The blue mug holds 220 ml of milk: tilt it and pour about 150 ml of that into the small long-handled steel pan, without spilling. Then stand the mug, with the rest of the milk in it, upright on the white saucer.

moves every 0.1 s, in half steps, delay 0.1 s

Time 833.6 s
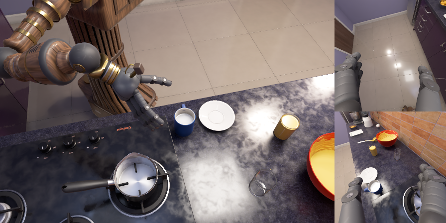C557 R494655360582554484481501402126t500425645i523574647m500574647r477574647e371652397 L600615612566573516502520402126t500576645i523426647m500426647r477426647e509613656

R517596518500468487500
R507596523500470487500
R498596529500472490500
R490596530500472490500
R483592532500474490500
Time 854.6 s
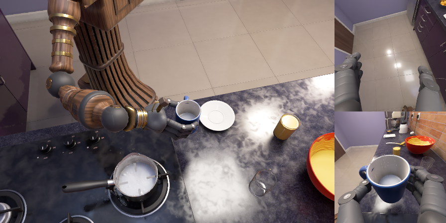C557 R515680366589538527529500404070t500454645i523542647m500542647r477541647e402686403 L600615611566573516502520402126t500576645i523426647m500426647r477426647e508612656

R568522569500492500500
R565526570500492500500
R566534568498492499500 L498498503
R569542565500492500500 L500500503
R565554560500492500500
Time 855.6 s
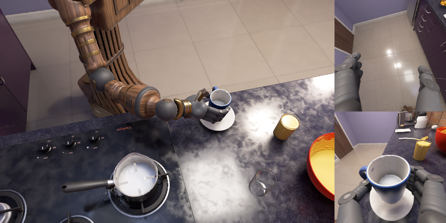C557 R547708396585538538541500409070t500454645i523542647m500542647r477541647e432705425 L600615611566573516502520402126t500576645i523426647m500426647r477426647e509613656

R499540502 L500500500
R500526500 L500500500
R498514499
R497508500t500523497i500487498m500487498r500487498
R498502503t500508500i500495500m500495500r500496500 L495498504
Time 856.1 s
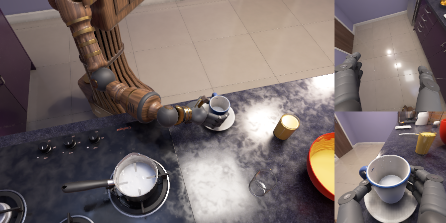C557 R547717396585538538541500409070t500454645i523542647m500542647r477541647e432707428 L601615611566573517502521402126t500576645i523426647m500426647r477426647e509612655

R498500503t500499500i500501500m500501500r500501500 L496498502
R497500498t500498500i500502500m500502500r500502500 L501500498
Rt500497500i500503500m500503500r500503500 L504500495
Rt500497500i500504500m500504500r500504500
Rt500497500i500504500m500504500r500505500
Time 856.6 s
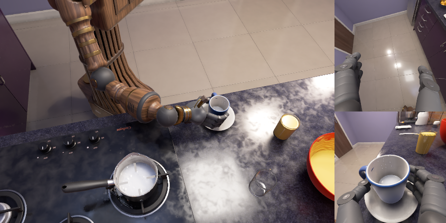C557 R547717396585538537540500409077t500450645i523545647m500545647r477544647e432708428 L601615611566573516502521402126t500576645i523426647m500426647r477426647e508612656

Rm500503500
Rt500499500
R503500502t500501500
R506502502m500501500
hold
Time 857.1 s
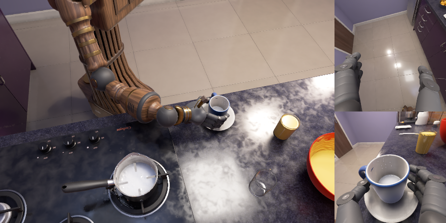C557 R547717396585538538540500409081t500449645i523548647m500548647r477548647e432708428 L601615611566573516502520402126t500576645i523426647m500426647r477426647e508612656

hold
hold
hold
R491494498t500495500i500506500m500506500r500506500
R483488492t500487500i500515500m500514500r500515500
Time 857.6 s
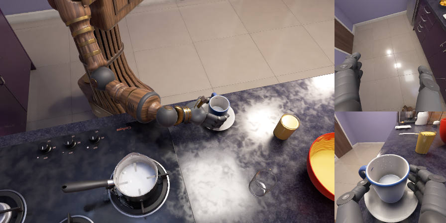C557 R547717396585538537540500408082t500449645i523549647m500549647r477549647e432707428 L600615611566573516501520402126t500576645i523426647m500426647r477426647e509613655

R467476485t500477500i500521500m500521500r500521500
R450464477t500482500i500516500m500516500r500516500
R438450473t500489500
R436438472i500505499m500505499r500505499
R445436476t500496500i500504500r500504500
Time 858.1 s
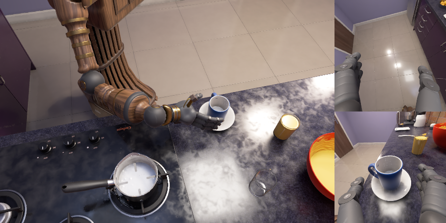C557 R535708391585538537540500408125t500428645i523571647m500571647r477571647e422706422 L600615612566573516502520402126t500576645i523426647m500426647r477426647e509613656

R459440481m500503500
R473456489i500501500r500501500
R482470494 L499498502
hold
R497496498
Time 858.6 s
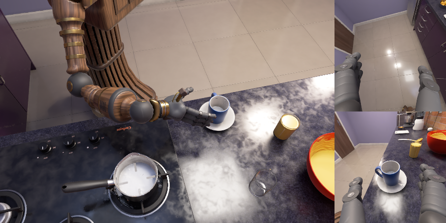C557 R527695387585538538541500409126t500424645i523574647m500575647r477574647e413701415 L600615612566573517502520402126t500576645i523426647m500426647r477426647e508613656

R500500497 L502500494
R500500497
hold
hold
L499500502
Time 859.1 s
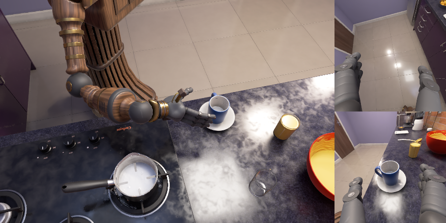C557 R526696387585538537540500408126t500424645i523574647m500574647r477574647e412700414 L601615611566573516502520402126t500576645i523426647m500426647r477426647e508612656

hold
R502500501 L499500502
hold
hold
L496498502
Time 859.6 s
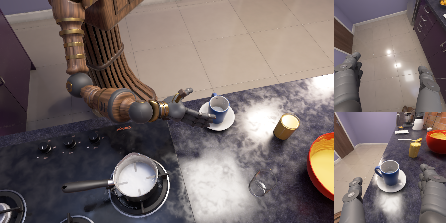C557 R526696387585538537540500408126t500424645i523574647m500574647r477574647e412701415 L601615611566573516501520402126t500576645i523426647m500426647r477426647e509613656

R502500501 L499500502
hold
R501500498 L502500501
R500498500
hold
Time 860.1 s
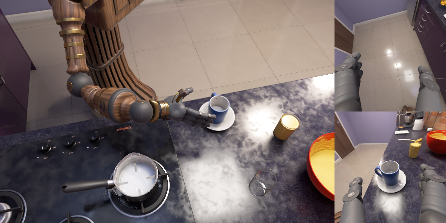C557 R527696387585538538541500409126t500424645i523574647m500574647r477574647e413701415 L601615611566573516502520402126t500576645i523426647m500426647r477426647e509614656

hold
L501498498
hold
hold
hold
hold
hold
hold
L497500500
hold
L501500498
L502500497
hold
hold
hold
L499498502
hold
L499498502
hold
hold
hold
hold
R504500501
hold
hold
hold
hold
hold
L501500498
hold
L498500499
hold
hold
R499498502
R498500499 L501500498
hold
hold
R500498500 L500498500
hold
hold
hold
R502500501 L498500503
hold
hold
hold
hold
R499498502 L497498500
R503500502 L502500501
R504500501
L500500503
hold
hold
hold
L500500497
hold
hold
hold
hold
R497498500 L499498502
R498500499500500500500 L502498497
R500500497
L500500497
hold
hold
R499500502
hold
hold
R499498502
R502498501 L499498502
R504500501 L502500501
hold
hold
R499498502
hold
hold
R498500499
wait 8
L498498503
R500498500
R501500498 L504500495
hold
hold
R497498500
hold
hold
R502500501
hold
hold
L499500502
done
